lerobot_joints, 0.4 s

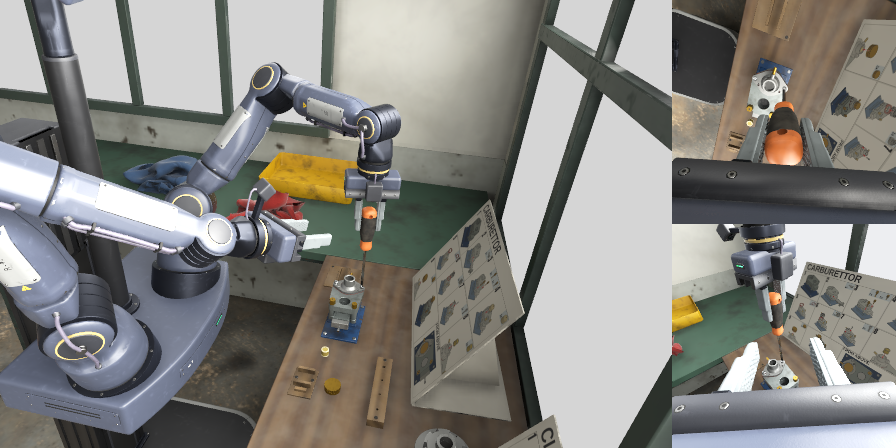R joints -38 1 -13 131 107 22 44, 400 22 313, 55 78 -30, 82 -57 0, 54. L joints 18 30 49 81 140 -90 -43, 485 180 257, 0 0 -100, 97 25 0, 33. Torso joints 455. Base. Camera 564 -691 757, -14 85 -50, 98 20 5
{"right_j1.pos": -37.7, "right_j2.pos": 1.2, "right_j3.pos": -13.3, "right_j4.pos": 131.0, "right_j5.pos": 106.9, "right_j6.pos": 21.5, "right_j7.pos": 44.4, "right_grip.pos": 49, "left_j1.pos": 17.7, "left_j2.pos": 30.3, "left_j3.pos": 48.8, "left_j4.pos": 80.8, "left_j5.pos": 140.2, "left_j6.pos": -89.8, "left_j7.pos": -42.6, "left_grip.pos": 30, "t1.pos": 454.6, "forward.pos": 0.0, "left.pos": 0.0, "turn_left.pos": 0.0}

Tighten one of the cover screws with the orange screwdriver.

{"right_j1.pos": -37.7, "right_j2.pos": 1.2, "right_j3.pos": -13.3, "right_j4.pos": 131.0, "right_j5.pos": 106.9, "right_j6.pos": 21.5, "right_j7.pos": 44.3, "right_grip.pos": 49, "left_j1.pos": 11.0, "left_j2.pos": 27.4, "left_j3.pos": 38.0, "left_j4.pos": 80.9, "left_j5.pos": 145.1, "left_j6.pos": -87.2, "left_j7.pos": 9.8, "left_grip.pos": 0, "t1.pos": 454.6, "forward.pos": 0.0, "left.pos": 0.0, "turn_left.pos": 0.0}
